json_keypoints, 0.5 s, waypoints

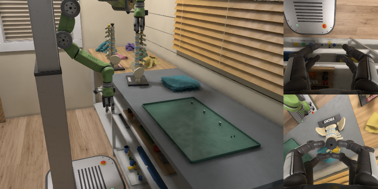R 458 296 1096, 0 0 -100, 50 87 0, 26, tips 19 -21 129, 18 21 132, -18 7 132, -18 -7 133. L 207 190 634, 0 0 -100, 0 100 0, 59, tips 18 38 146, 18 -38 147, -18 -38 146, -18 38 147. Base. Camera -91 -1198 1320, 33 86 -39, 94 -35 2
{"right": {"points": [457.9, 296.2, 1215.7, 446.9, 276.1, 1095.7, 469.7, 315.9, 1095.8], "thumb": [19.3, -20.8, 129.2], "index": [18.4, 21.1, 131.6], "middle": [-18.4, 6.6, 132.5], "ring": [-18.4, -7.1, 132.6]}, "left": {"points": [207.6, 190.0, 753.9, 207.4, 229.6, 633.9, 207.3, 150.3, 633.9], "thumb": [18.4, 37.6, 146.4], "index": [18.4, -37.6, 146.5], "middle": [-18.4, -37.6, 146.5], "ring": [-18.4, 37.6, 146.5]}, "base": [0.0, 0.0, 0.000]}

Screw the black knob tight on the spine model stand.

{"right": {"points": [460.7, 301.3, 1215.5, 459.7, 267.7, 1095.7, 462.0, 333.9, 1095.4], "thumb": [18.3, -31.3, 131.2], "index": [18.4, 29.6, 129.7], "middle": [-18.4, 19.0, 130.8], "ring": [-18.4, -18.8, 130.8]}, "left": {"points": [207.8, 190.1, 753.8, 207.5, 229.9, 633.8, 207.5, 150.3, 633.8], "thumb": [18.4, 37.8, 146.4], "index": [18.4, -38.1, 146.6], "middle": [-18.4, -38.1, 146.6], "ring": [-18.4, 38.1, 146.6]}, "base": [0.0, 0.1, 0.000]}
